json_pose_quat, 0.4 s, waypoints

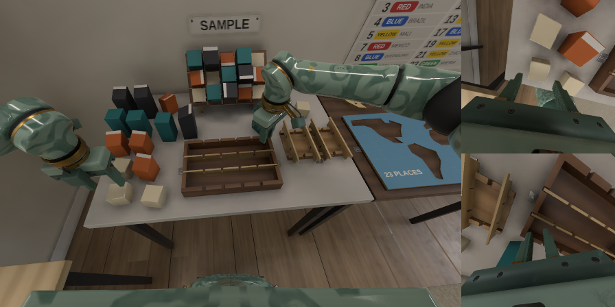R 542 -113 88, 0 1 -100, -72 70 0, 21. L 378 316 100, 0 1 -100, 14 -99 -1, 62. Base. Camera 169 0 529, 57 0 -82, -1 -100 0
{"right": {"position": [0.542, -0.113, 0.088], "rotation": [0.003, -0.390, 0.921, 0.003], "gripper": 0.021}, "left": {"position": [0.378, 0.316, 0.100], "rotation": [0.004, -0.998, -0.068, 0.000], "gripper": 0.062}, "base": [0.000, 0.000, 0.000]}

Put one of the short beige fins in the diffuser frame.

{"right": {"position": [0.564, -0.191, 0.074], "rotation": [0.001, -0.111, 0.994, 0.000]}}
